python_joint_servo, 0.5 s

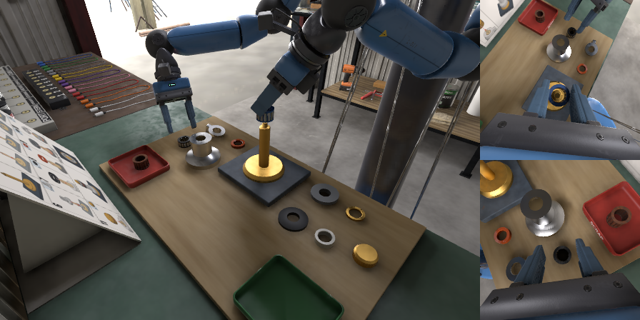R joints 29 26 62 35 -93 81, 567 -338 73, 19 54 -82, 94 -34 0, 53. L joints -27 14 102 23 -89 142, 504 -94 198, 20 -54 -82, -94 -35 0, 36. Torso joints 806. Base. Camera 886 257 441, -53 -60 -60, -73 68 -3
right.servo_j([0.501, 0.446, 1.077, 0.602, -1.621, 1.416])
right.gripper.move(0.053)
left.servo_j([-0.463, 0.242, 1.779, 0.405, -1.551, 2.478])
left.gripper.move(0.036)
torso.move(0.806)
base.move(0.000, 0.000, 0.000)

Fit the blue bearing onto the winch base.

right.servo_j([0.500, 0.447, 1.076, 0.602, -1.620, 1.418])
left.servo_j([-0.458, 0.216, 1.704, 0.410, -1.460, 2.434])
left.gripper.move(0.026)
